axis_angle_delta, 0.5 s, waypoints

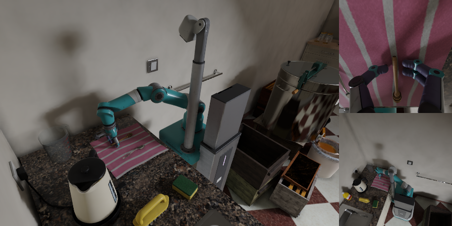R 192 486 1, 0 -7 -100, 100 0 0, 25, tips 0 -20 108, 10 19 110, -10 19 109. Camera -572 801 744, 61 -57 -56, -66 -75 4

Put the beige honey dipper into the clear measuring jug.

position: 0.0 0.0 0.0; gripper: 1.1; thumb: 0.0 0.6 0.0; index: 0.0 -1.0 -0.1; middle: 0.0 -0.8 0.1
